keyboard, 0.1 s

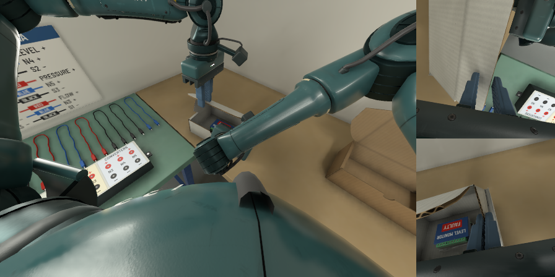R 115 344 296, 51 48 71, 79 4 -61, 2. L -10 251 346, 0 100 0, -59 0 -81, 22. Base. Head 14 52. Camera 459, 0 78 62, 100 0 0

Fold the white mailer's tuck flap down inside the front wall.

L> a1 f10 s2 i4 l3 x1
